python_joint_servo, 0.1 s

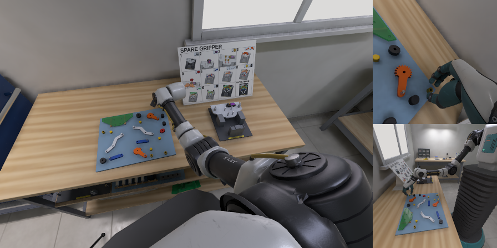R joints 34 4 62 9 -55 -10, 638 -248 833, 7 1 -100, 99 11 7, 20, tips 15 29 125, 24 64 126, 6 65 125, -10 40 66, -22 39 60. Torso joints 400. Base. Head -31 53. Camera 61 -42 1493, 51 -31 -80, -52 -85 0
arm.servo_j([0.592, 0.063, 1.080, 0.163, -0.955, -0.168])
arm.gripper.move(0.020)
arm.move_thumb(0.015, 0.029, 0.125)
arm.move_index(0.024, 0.064, 0.126)
arm.move_middle(0.006, 0.065, 0.125)
arm.move_ring(-0.010, 0.040, 0.066)
arm.move_little(-0.022, 0.039, 0.060)
torso.move(0.400)
base.move(0.000, 0.000, 0.000)
head.move(-0.548, 0.922)

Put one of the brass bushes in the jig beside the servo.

arm.servo_j([0.590, 0.061, 1.061, 0.163, -0.934, -0.170])
arm.gripper.move(0.017)
arm.move_thumb(0.015, 0.033, 0.125)
arm.move_index(0.024, 0.061, 0.126)
arm.move_middle(0.006, 0.062, 0.125)
arm.move_little(-0.021, 0.039, 0.059)
head.move(-0.547, 0.922)
